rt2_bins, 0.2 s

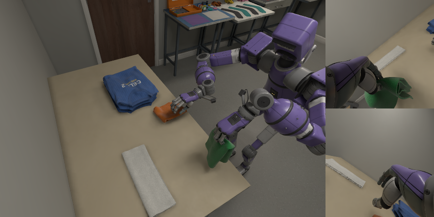R 640 -147 933, 63 0 -78, 78 0 63, 41, tips 15 19 124, 21 75 125, 4 75 125, -12 76 122. L 614 142 1043, 1 0 -100, -100 9 -1, 5, tips 9 -39 123, 20 -58 125, 4 -61 125, -13 -57 122. Base. Camera 1061 418 1697, -34 -60 -73, -88 48 2

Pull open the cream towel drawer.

0 129 130 128 129 127 128 145 128 128 128 128 128 128 128 128 128 128 128 128 128 131 128 128 130 138 255 128 128 128 128 128 128 128 128 128 128 128 128 128 128 128
